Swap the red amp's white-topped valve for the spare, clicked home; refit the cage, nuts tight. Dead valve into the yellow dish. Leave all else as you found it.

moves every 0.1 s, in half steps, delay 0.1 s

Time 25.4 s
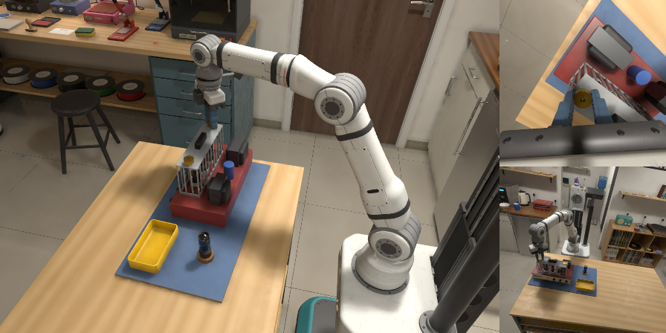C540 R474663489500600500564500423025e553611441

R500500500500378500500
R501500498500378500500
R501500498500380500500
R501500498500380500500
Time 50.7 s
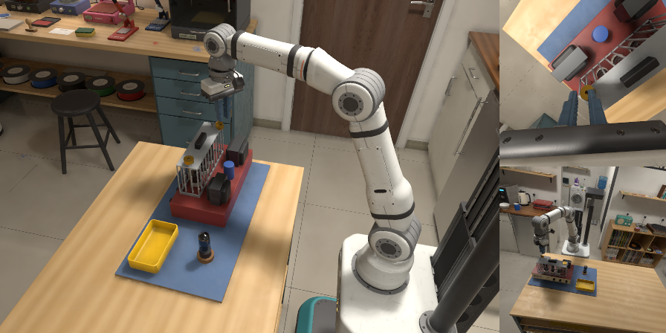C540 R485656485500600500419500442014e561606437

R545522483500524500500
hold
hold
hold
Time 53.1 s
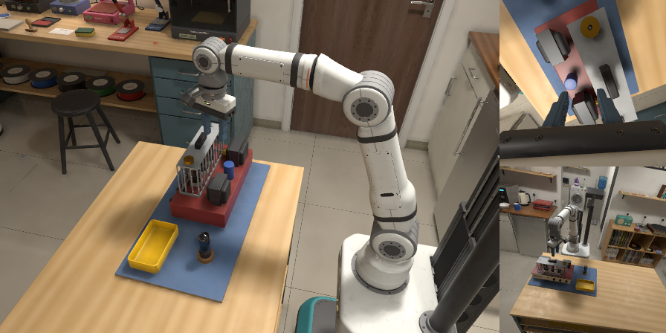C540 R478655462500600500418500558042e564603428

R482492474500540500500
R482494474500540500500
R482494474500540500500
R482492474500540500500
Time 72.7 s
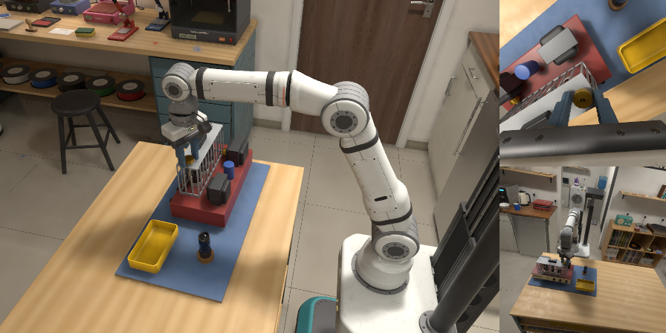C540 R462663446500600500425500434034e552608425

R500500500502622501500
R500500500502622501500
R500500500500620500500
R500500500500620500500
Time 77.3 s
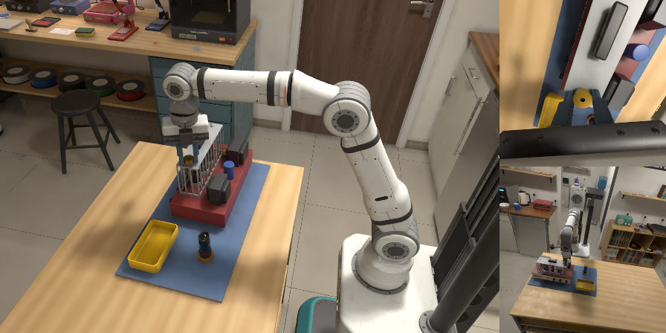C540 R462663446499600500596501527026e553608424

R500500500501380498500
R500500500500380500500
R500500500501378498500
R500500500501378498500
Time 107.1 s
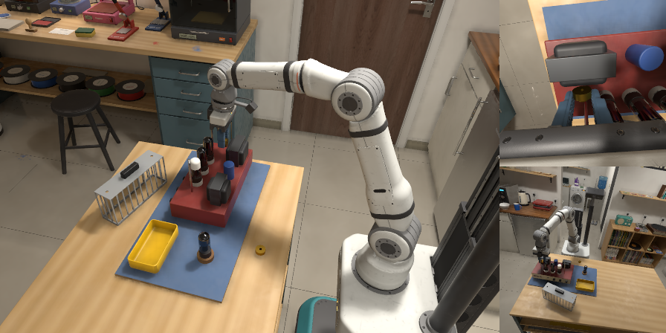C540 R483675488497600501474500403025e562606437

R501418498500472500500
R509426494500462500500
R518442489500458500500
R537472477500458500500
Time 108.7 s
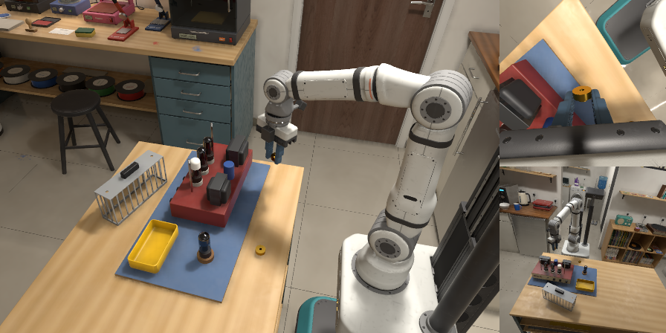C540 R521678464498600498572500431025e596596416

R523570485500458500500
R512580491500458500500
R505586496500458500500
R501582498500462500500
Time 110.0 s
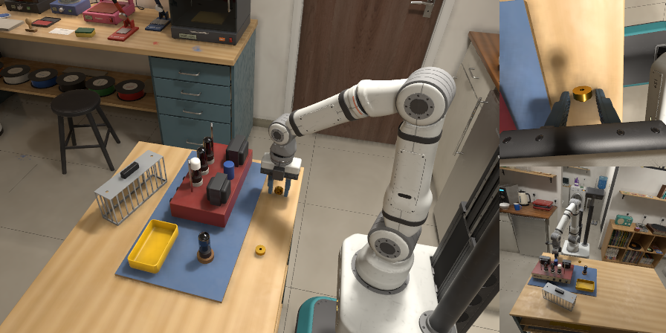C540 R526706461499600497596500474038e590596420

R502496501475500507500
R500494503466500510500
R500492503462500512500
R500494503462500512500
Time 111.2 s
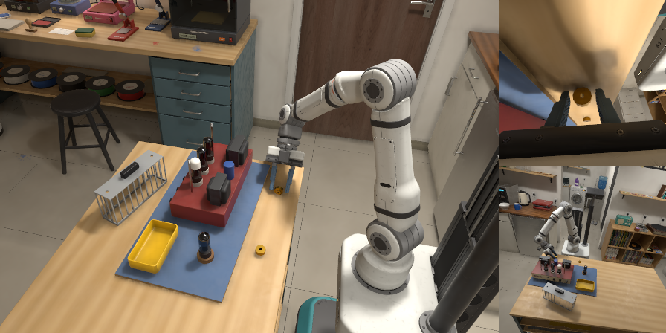C540 R526706462482574435596500474038e578602442

R500500500
hold
R500500500500500500476
R500500500
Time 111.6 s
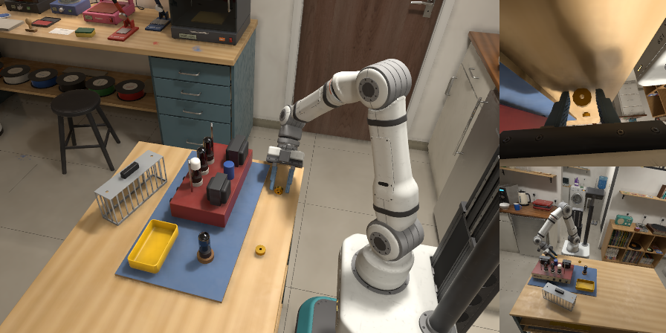C540 R526706463481571432596500474038e577603445

hold
hold
hold
hold
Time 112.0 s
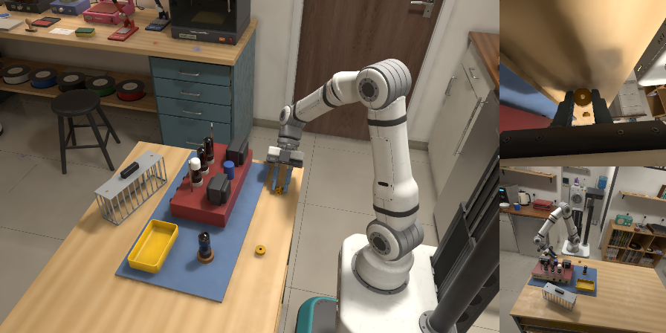C540 R526706463481571432596500474025e577603445

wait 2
R500468500503500500500
R500442500507500498500
R503450500520498497500
R502482501529498494500
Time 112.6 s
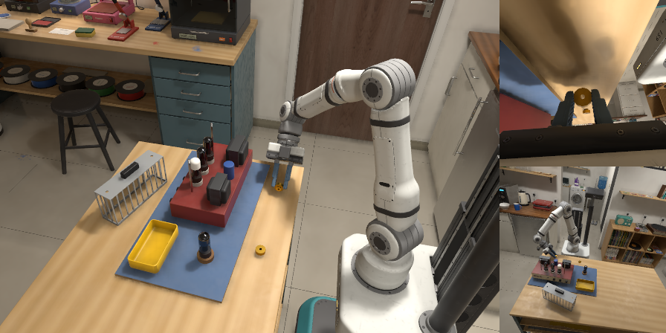C540 R526699462482573434596500474025e581601439

R500502503538496493500
R500506500539496491500
R502506501539496491500
R500506503539498491500
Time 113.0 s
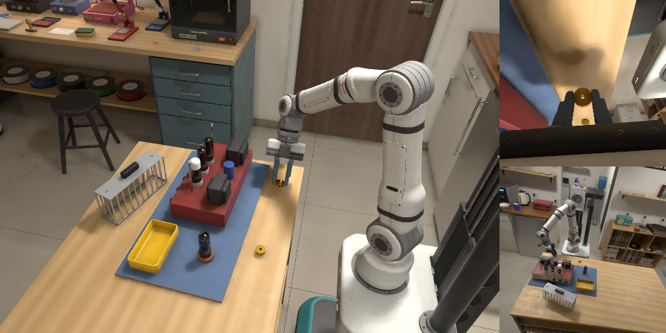C540 R526699463487588454597502476025e585598429

R500504503539498494500
R500502503539496494500
R502502504538496493500
R501502506539496491500
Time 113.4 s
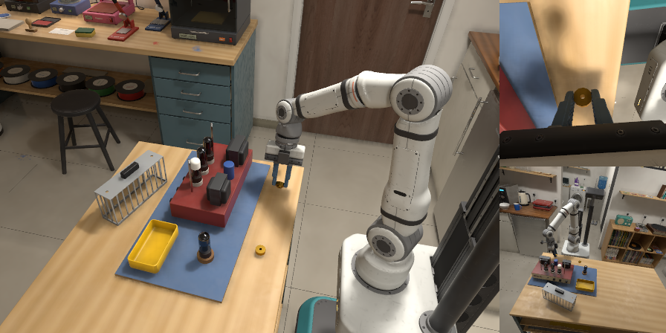C540 R527700463491597476598503479025e590596422

R500502503539496491500
R499500504539496494500
R500500503539496494500
R499498504538496493500
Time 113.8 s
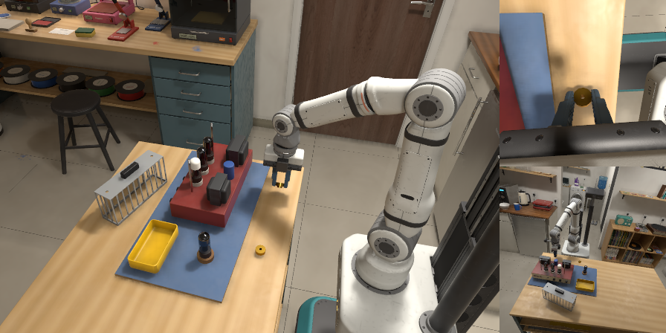C540 R527701464497600502598503482025e594596417

R500498503539498491500
R499498504538498493500
R500498503539496494500
R500498503538496493500
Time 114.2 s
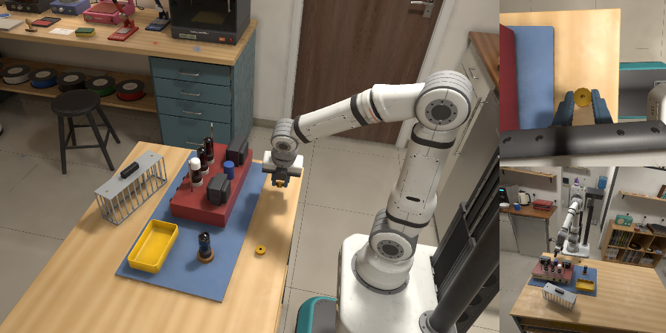C540 R527700465501596528599503485025e597596414

R500498503539496491500
R500496503539498491500
R499494502539496494500
R499498502538496493500
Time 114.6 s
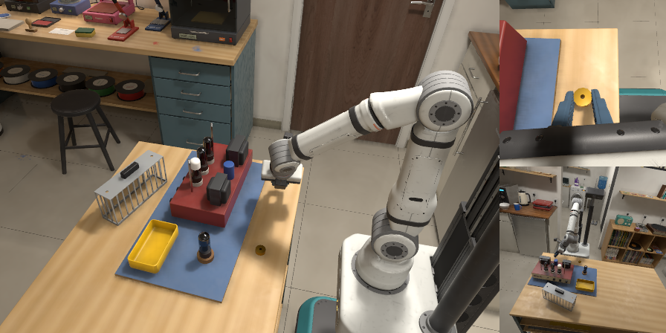C540 R527700466506583556599501488025e595596415

R499514502531496495500
R499534502520498497500
R500536500510500500500
R501528498503500500513
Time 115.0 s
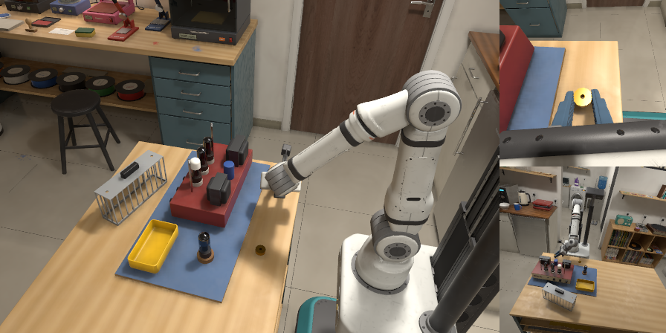C540 R527702466506572570600500491025e589596415

R500514500
hold
hold
hold
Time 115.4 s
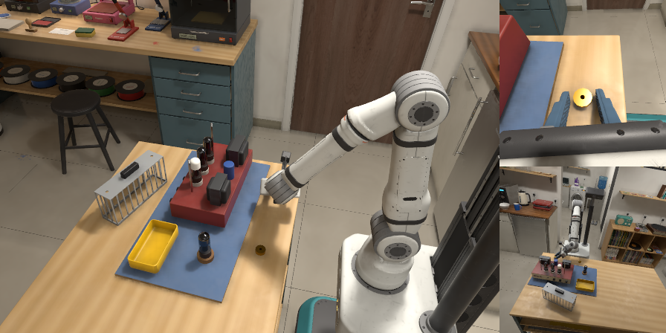C540 R527706466506571571600500491038e585597416

hold
R500466500500492500500
R497432500500484500500
R497406500500472500500
R493404500498464499500
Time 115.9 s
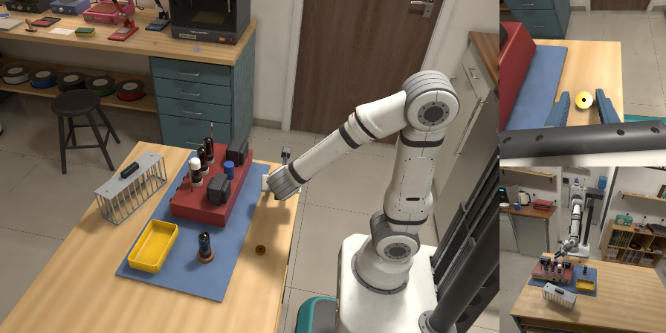C540 R526700466502571571600500496038e593596415

R493400500498460499500
R494398498500460500500
R491400498501460498500
R487406498501458498500
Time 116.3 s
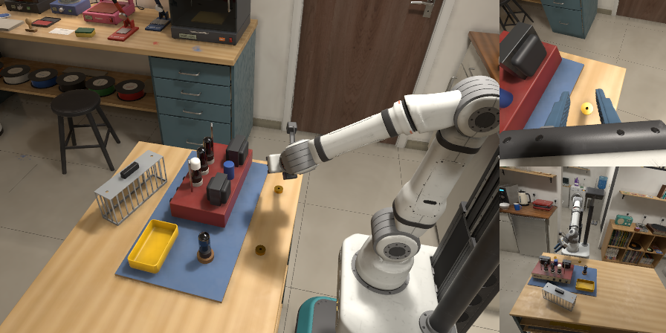C540 R525681466484571568598500522038e616597411

R478416496498458499500
R468428493498458499500
R450444490501460498500
R433462486501458498500
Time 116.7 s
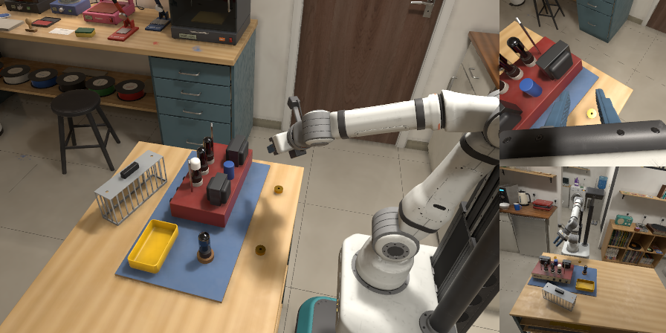C540 R520662464464572559585500552038e628600406

R417480484498458499500
R406492483498458499500
R398498480500460500500
R397502479500460500500
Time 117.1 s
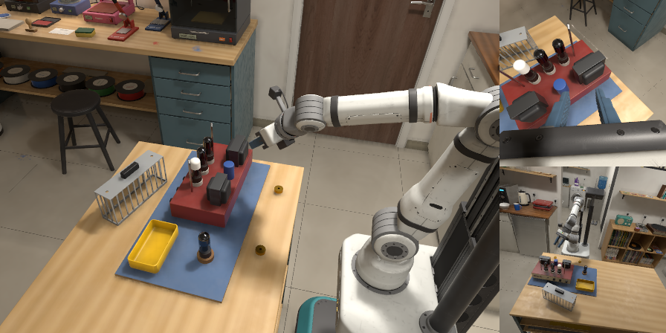C540 R506658461451572549570499571038e622598407

R397502479499458502500
R398504480497458500500
R405510480498458499500
R418522480498458499500
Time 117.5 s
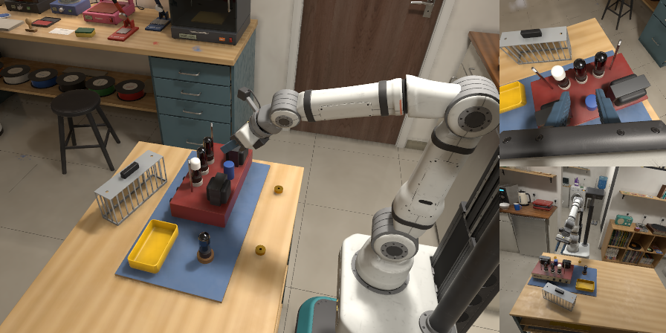C540 R485658457440573533548500588038e607596411

R445536484499462502500
R473544490499470502500
R492532494500482500500
hold
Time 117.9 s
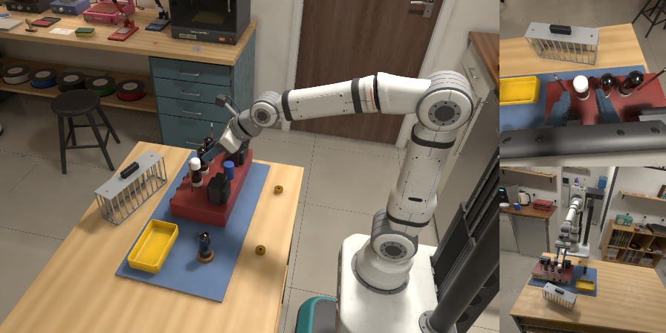C540 R473664454434573517524500597038e596596415

hold
hold
R500500500
R493510502
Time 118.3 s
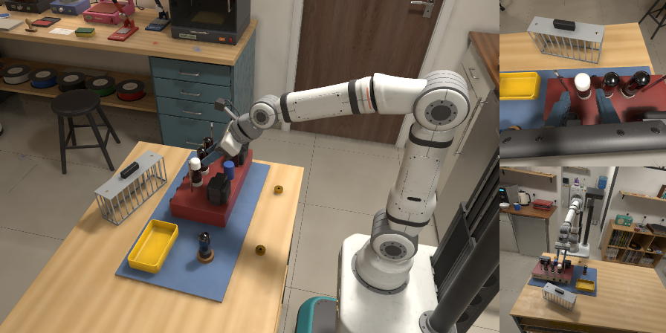C540 R473666453433573514521500598038e596596415

R481526506
R470542507
R464546508
R467542508
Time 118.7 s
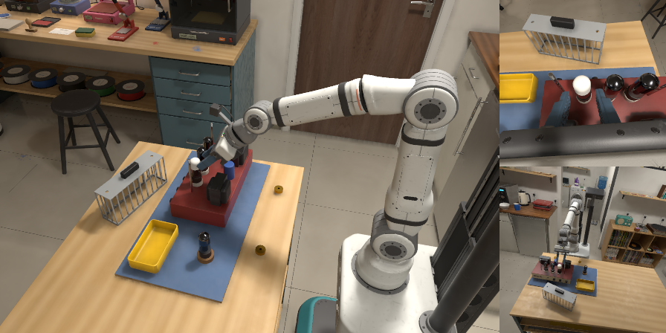C540 R469672454433573514521500598038e591596416

R470536507
R476526505
hold
hold
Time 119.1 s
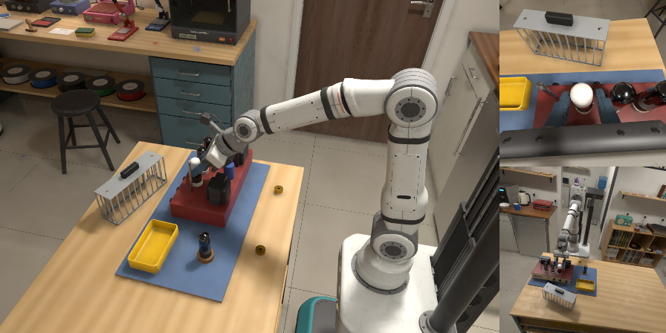C540 R463678456433573514521500598038e583597419

hold
R502500501500500500478
hold
hold
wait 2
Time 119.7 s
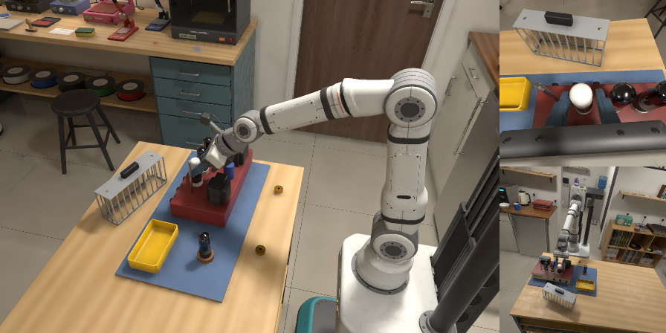C540 R463678456433573515521500598038e582597419

hold
hold
R500500500
hold
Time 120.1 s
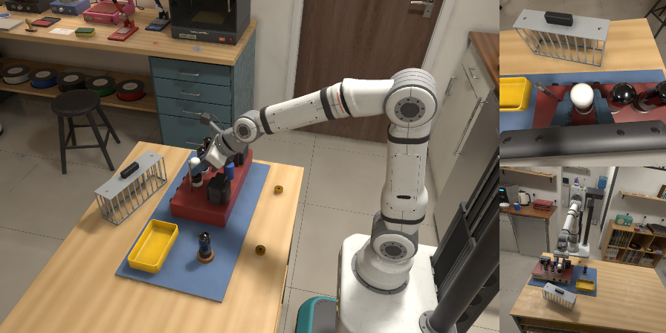C540 R463678456433573515521500598028e582597419

hold
R500486500
R500472500
R500452500
R501432498
R501420498
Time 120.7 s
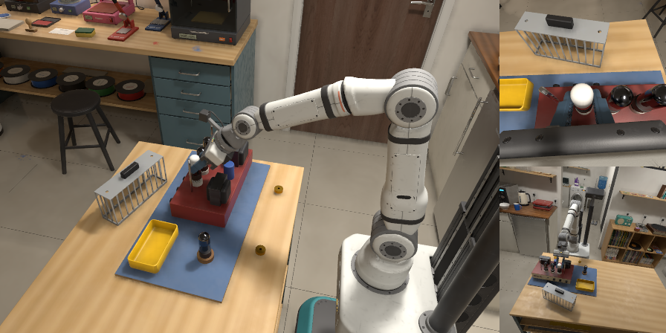C540 R463674456434573514521500598028e584597419

R500400500
R500384500
R496384495502498497500
R488404479508492489500
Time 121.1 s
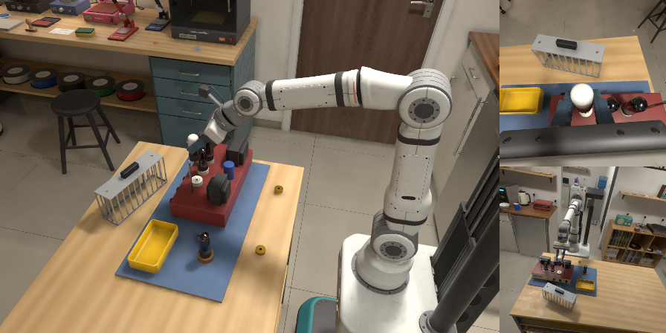C540 R464655456433573514521500598028e589596417

R483430465513484479500
R479470455516478475500
R477504451517476473500
R476526448519476471500
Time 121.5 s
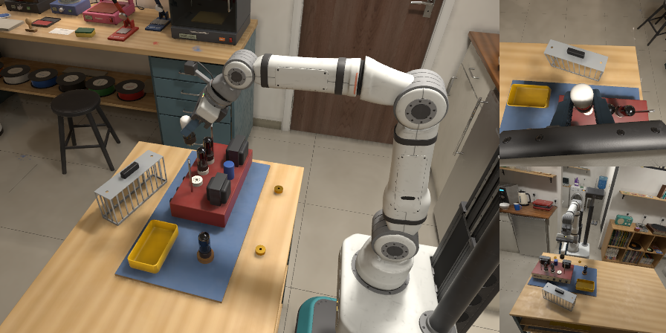C540 R461640450441579514511490599028e585597417

R476528448517476470500
R477530451516476472500
R477530451517476473500
R478528452517476473500
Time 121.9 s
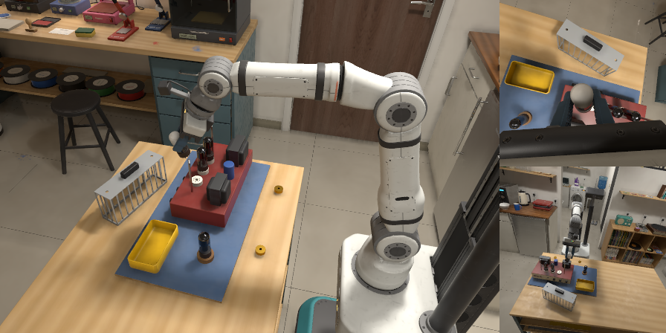C540 R456645439455588516491478597028e574599417

R477528451519476471500
R478528452519476471500
R477528451519476471500
R478526452517476470500
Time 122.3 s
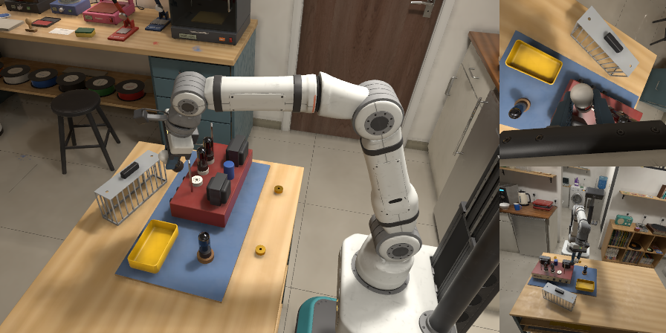C540 R452651430469593522470469590028e563602414

R478528452517476470500
R478528452519476471500
R477526451517476473500
R476524452517476473500
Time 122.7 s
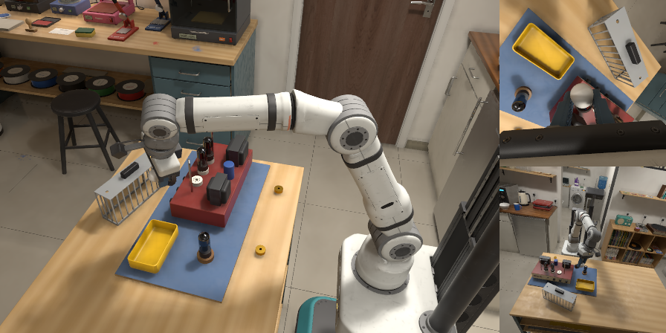C540 R448657420484594530449466579028e549609410

R477526453519476471500
R479526455519476471500
R479528457519476471500
R483532465517478473500
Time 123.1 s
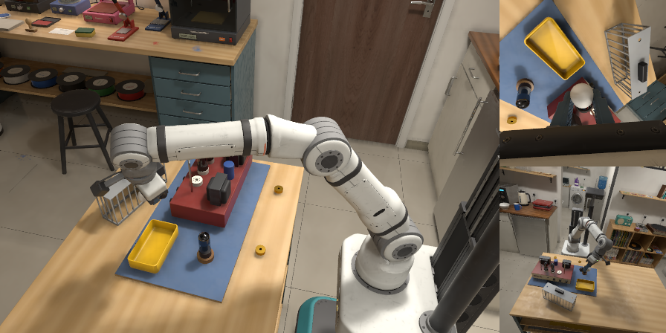C540 R443662409497591541429470563028e533621401

R486538472519478471500
R491544481519476471500
R496550489519476471500
R500554497519476471500
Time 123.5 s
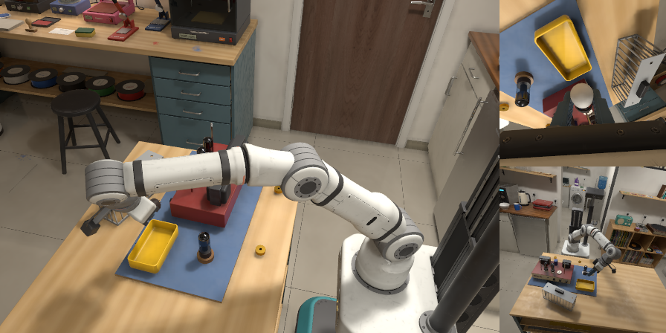C540 R440670404507585553414478547028e525631395

R500556503519476471500
R500560503519476471500
R504558505517476473500
R502550504515480476500
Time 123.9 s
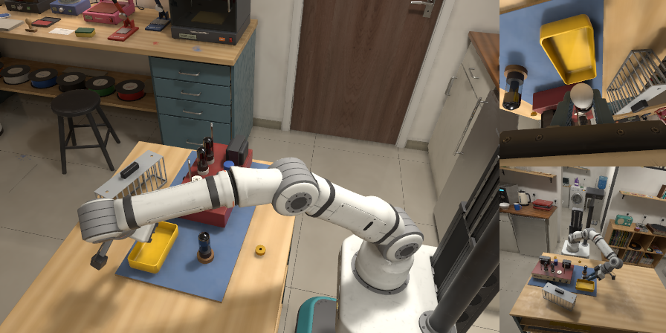C540 R440680404512576564406489532028e522635392

R500540503511484481500
R500522500507490488500
R502508501
hold
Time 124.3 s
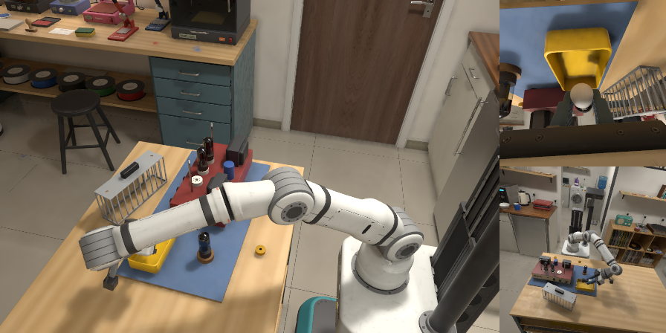C540 R440689405514568571402500520028e520638389

hold
hold
R500522500
R500544503
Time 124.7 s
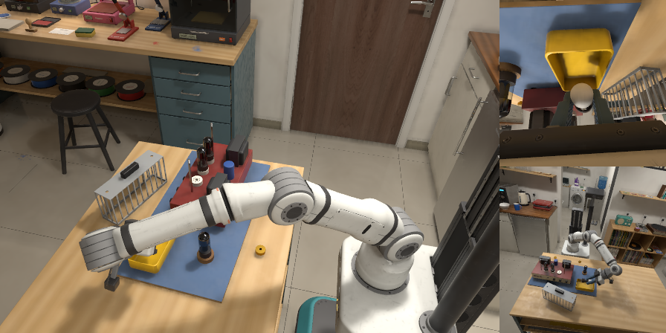C540 R440689405514568571402500520028e520638389

R500558503
R500552503
R500542500
R500532500500500500510
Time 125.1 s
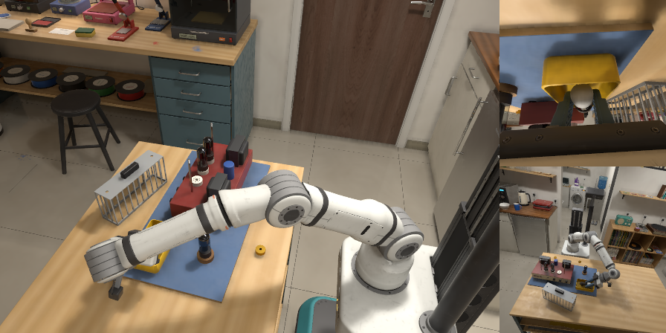C540 R440700406515568572402500520028e519640389

R501518498500500500507
hold
hold
hold
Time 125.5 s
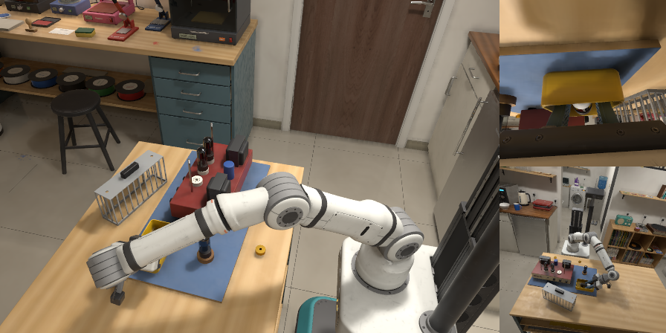C540 R440703405515568572402500520035e518641389

hold
hold
R497464490
R497432480499502502515
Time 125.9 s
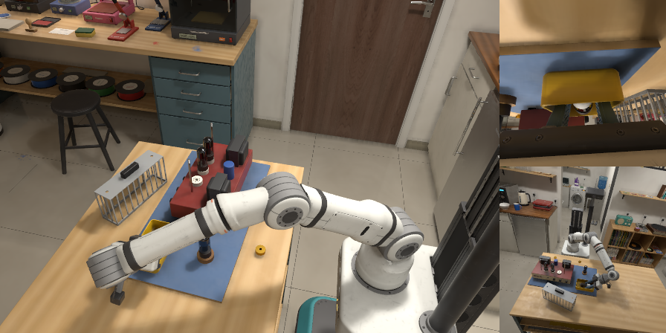C540 R440701405515568572402500520035e519641389

R506422475496506509500
R517442480491514516500
R526462489485520524500
R531476495483522527500
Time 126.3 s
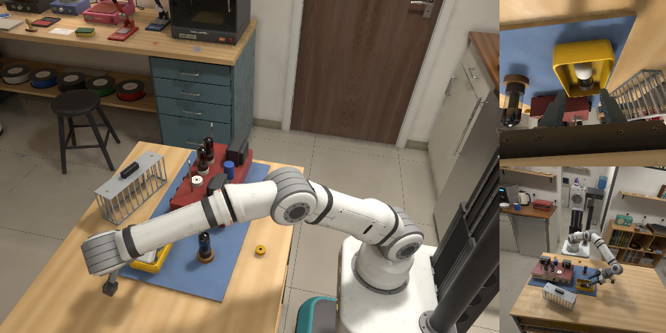C540 R443689401513574566404492528050e523635389

R532484497481524529500
R532486497481524529500
R531486495481524529500
R532484497483524527500
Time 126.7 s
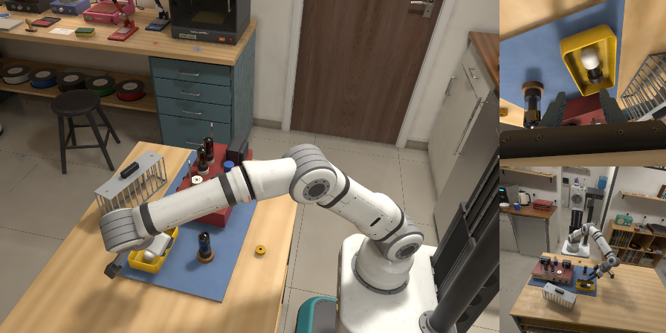C540 R448687401508582556412480543050e530626393

R532484497481524529500
R531486495481524529500
R532484497481524529500
R530484497481522526500
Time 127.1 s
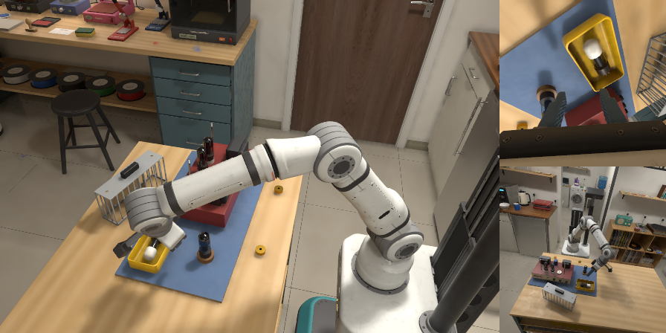C540 R455684400500590544425470560050e541615397

R530482497480522527500
R530482497481524529500
R531482495481524529500
R530484497483524527500
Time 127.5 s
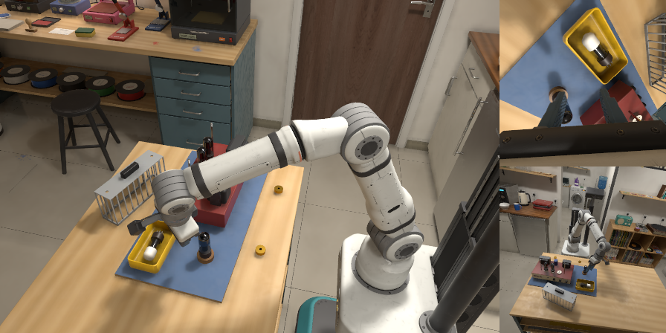C540 R461680399488594533443466575050e554607402

R528482499481524529500
R528482499481524529500
R530480500481524529500
R531480498483524527500
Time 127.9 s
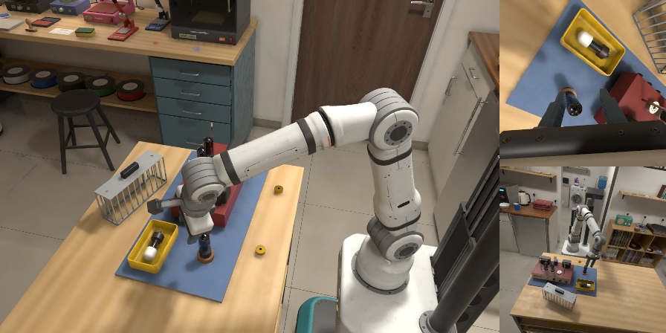C540 R467677399473593523465468588050e570600407

R530480497483522527500
R530482497483522527500
R528482499481524529500
R530480500481524529500
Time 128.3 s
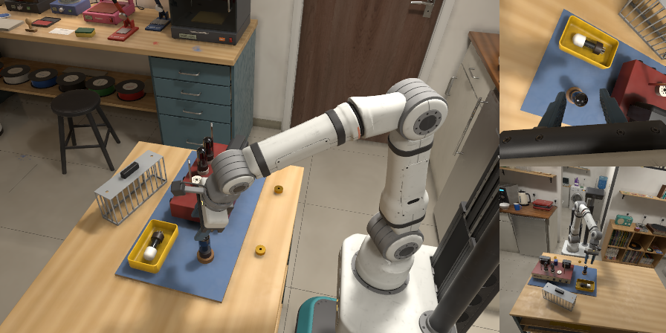C540 R472673399461590518483474595050e581597409

R530478500481524529500
R530478500481524529500
R527480500483524527500
R529484501483522527500
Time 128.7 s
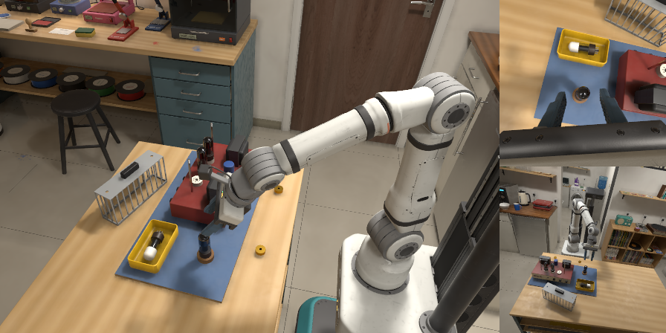C540 R478669399446583515504485599050e594596412

R527508500483522527500
R526534502484520525500
R517560500490514517500
R508566499
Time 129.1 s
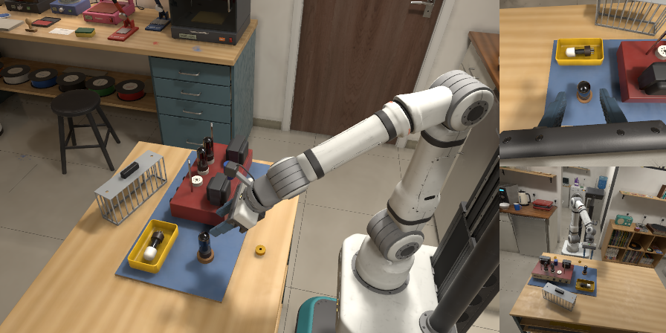C540 R483672399434574514520499598050e604596415

R504548498499502502500
hold
hold
hold
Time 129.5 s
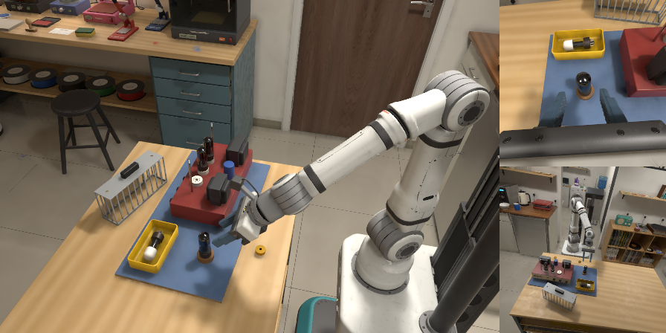C540 R484680399433573515521500598050e602596415

hold
R485518507
R473538510
R462552512
R463550510
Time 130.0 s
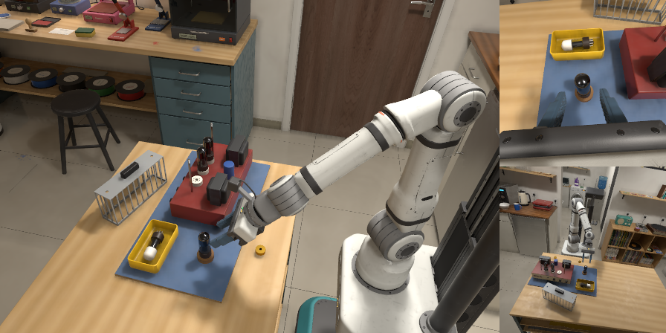C540 R481685400433573515521500598050e596596413

R466542510
R471534506
R482520504
hold
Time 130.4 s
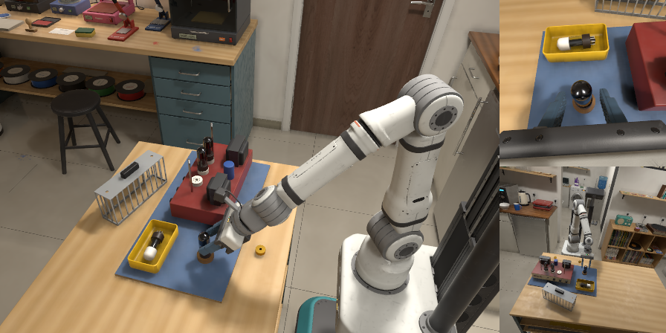C540 R475692401433573515521500598050e588596411

hold
R503498500500500500466
hold
hold
